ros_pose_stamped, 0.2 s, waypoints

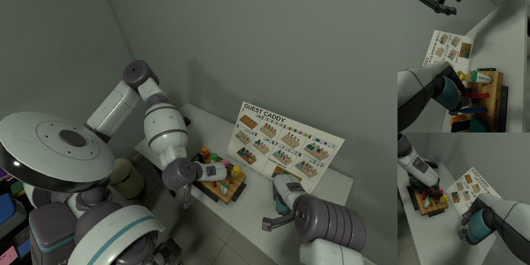R 494 -457 1031, 1 0 -100, 83 56 0, 4, tips 21 41 153, 24 76 155, 9 54 93. L 494 -193 935, 32 36 -88, -75 66 0, 0, tips 21 -41 153, 24 -70 155, 9 -54 84. Camera 221 -454 1634, 45 50 -74, 63 -76 -13
right_pose: {position: {x: 0.4942, y: -0.4567, z: 1.0310}, orientation: {x: 0.471, y: 0.882, z: 0.001, w: 0.003}}
right_gripper: {position: 0.0042}
right_thumb: {thumb_x: 0.0210, thumb_y: 0.0405, thumb_z: 0.1527}
right_index: {index_x: 0.0236, index_y: 0.0761, index_z: 0.1548}
right_middle: {middle_x: 0.0090, middle_y: 0.0542, middle_z: 0.0926}
left_pose: {position: {x: 0.4938, y: -0.1926, z: 0.9348}, orientation: {x: -0.398, y: 0.883, z: 0.102, w: 0.226}}
left_gripper: {position: 0.0000}
left_thumb: {thumb_x: 0.0212, thumb_y: -0.0414, thumb_z: 0.1530}
left_index: {index_x: 0.0243, index_y: -0.0698, index_z: 0.1553}
left_middle: {middle_x: 0.0090, middle_y: -0.0539, middle_z: 0.0839}

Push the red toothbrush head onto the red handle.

right_pose: {position: {x: 0.4941, y: -0.4568, z: 1.0310}, orientation: {x: 0.471, y: 0.882, z: 0.001, w: 0.003}}
right_gripper: {position: 0.0041}
right_thumb: {thumb_x: 0.0209, thumb_y: 0.0403, thumb_z: 0.1528}
right_index: {index_x: 0.0235, index_y: 0.0761, index_z: 0.1548}
right_middle: {middle_x: 0.0089, middle_y: 0.0542, middle_z: 0.0924}
left_pose: {position: {x: 0.4939, y: -0.1924, z: 0.9348}, orientation: {x: -0.405, y: 0.879, z: 0.107, w: 0.228}}
left_thumb: {thumb_x: 0.0224, thumb_y: -0.0551, thumb_z: 0.1494}
left_index: {index_x: 0.0273, index_y: -0.0548, index_z: 0.1503}
left_middle: {middle_x: 0.0090, middle_y: -0.0538, middle_z: 0.0809}
